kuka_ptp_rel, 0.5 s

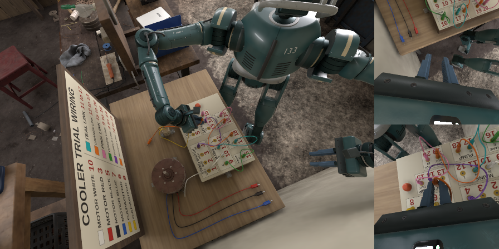R joints 106 48 -116 94 140 -81 -99, 396 -173 904, -46 44 -77, 72 69 -4, 12. L joints 99 75 -86 110 118 -78 -44, 420 262 980, 9 -51 -85, -98 -19 0, 25. Torso joints 306. Base. Camera 698 -46 1598, -35 -23 -91, -40 91 -8

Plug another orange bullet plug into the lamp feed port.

R: PTP_REL {A1 -4.68, A2 -2.24, A3 -1.63, A4 1.60, A5 -1.89, A6 6.89, A7 -0.78}
R: GRIP(0.0)
L: PTP_REL {A1 -0.09, A2 0.05, A3 -0.05, A4 0.07, A5 -0.06, A6 0.12, A7 -0.05}
SET_torso({t1 0.9})
